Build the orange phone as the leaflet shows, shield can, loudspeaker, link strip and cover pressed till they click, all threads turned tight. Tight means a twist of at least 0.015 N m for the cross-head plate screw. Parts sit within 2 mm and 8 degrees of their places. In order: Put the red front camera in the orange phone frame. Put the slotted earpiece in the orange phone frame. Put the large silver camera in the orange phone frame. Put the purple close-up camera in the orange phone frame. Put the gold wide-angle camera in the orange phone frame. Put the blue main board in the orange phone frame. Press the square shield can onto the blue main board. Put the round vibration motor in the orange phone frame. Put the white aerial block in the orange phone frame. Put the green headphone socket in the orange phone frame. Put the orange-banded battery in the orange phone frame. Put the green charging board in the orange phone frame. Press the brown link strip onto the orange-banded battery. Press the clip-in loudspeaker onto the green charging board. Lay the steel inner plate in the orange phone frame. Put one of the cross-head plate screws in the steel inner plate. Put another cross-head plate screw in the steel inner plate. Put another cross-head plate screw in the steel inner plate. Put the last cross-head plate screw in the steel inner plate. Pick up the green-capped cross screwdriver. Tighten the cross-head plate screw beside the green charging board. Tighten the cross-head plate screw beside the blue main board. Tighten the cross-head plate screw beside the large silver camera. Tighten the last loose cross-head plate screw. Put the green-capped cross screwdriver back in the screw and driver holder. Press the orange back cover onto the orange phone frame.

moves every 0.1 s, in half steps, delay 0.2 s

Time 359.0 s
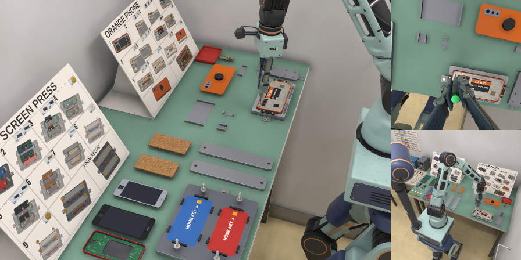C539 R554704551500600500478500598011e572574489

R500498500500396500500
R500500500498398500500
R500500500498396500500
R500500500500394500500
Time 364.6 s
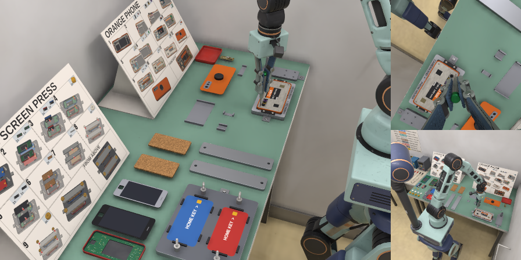C539 R554705551500600500407500462011e583571498

R500504498502608500500e468508475
R500504498502606500500
R500504498500606500500
R500504500500606500500
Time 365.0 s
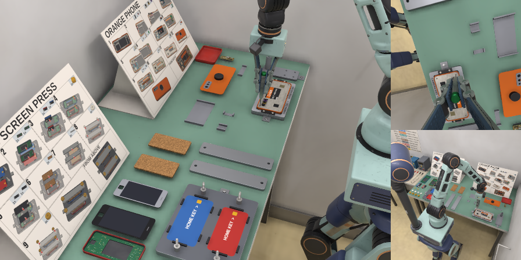C539 R554705551500600500408500540011e577572494

R500504500500606500500
R500504498500606500500
R500504498500606498500
R500504498500600498500
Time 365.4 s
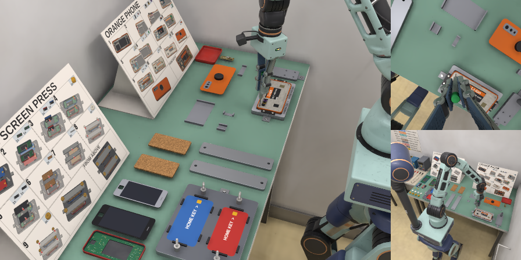C539 R554705551500600500455500589011e571574490

R500504500500564498500
hold
R500504500500504500500
hold
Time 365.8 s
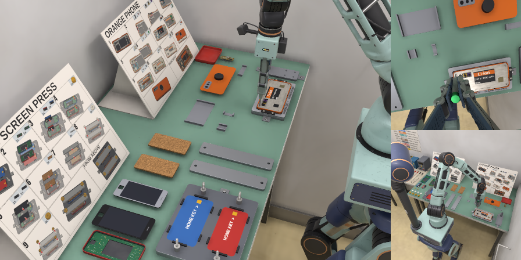C539 R554705551500600500528500596011e566577486

R500502500
R500498500
R500492500500494500500
R500492498500456500500
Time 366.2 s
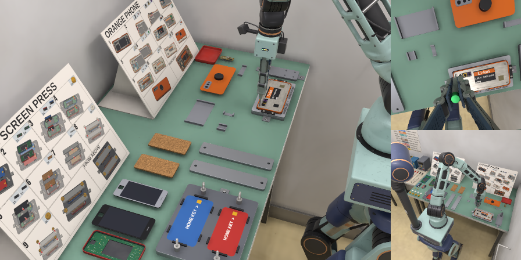C539 R554705551500600500530500595011e566577486

R500496500500416498500
R500498502500400500500
R500500500500398500500
R502500500500394500500
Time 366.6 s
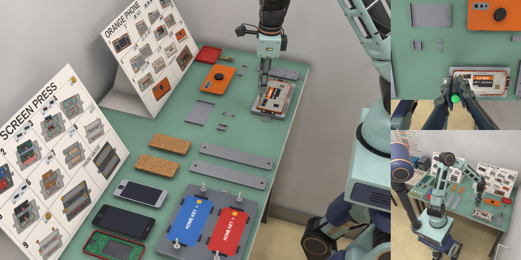C539 R554704551500600500497500600011e569575487

R500498500498394500500
R500498500498396500500
R500500500500396500500
R500500500500394500500
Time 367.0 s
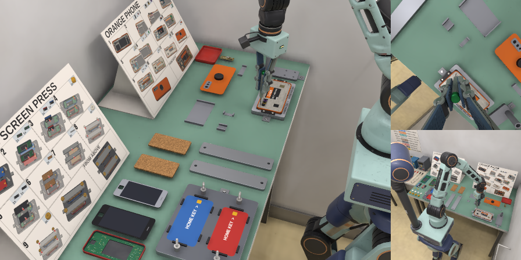C539 R554704551500600500427500568011e576572492

R498500500498398500500
R498500500498396500500
R500500500500396500500
R500498500500394500500
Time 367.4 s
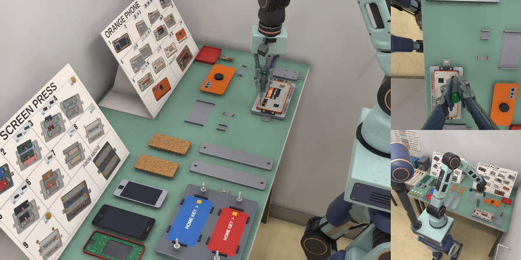C539 R554704551500600500400500495011e581570496

R500498500498394500500
R500500500498396498500
R500500500500402500500
R500500500500440500500
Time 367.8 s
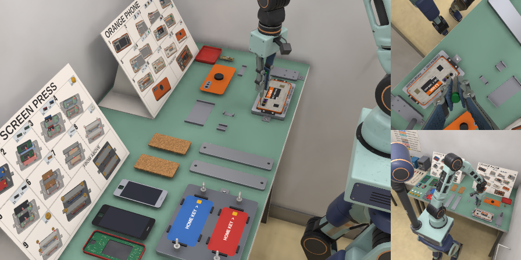C539 R554704551500600500433500426011e586570500

R500500500500480500500
hold
hold
R502500500
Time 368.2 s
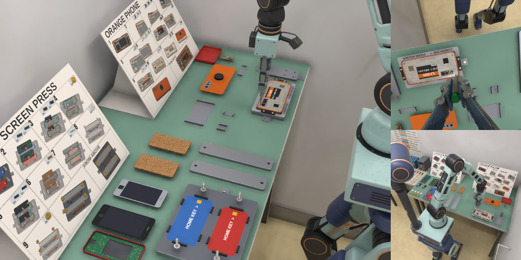C539 R554704551500600500475500403011e589569502

hold
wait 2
R500502500
R500506500
R500508500
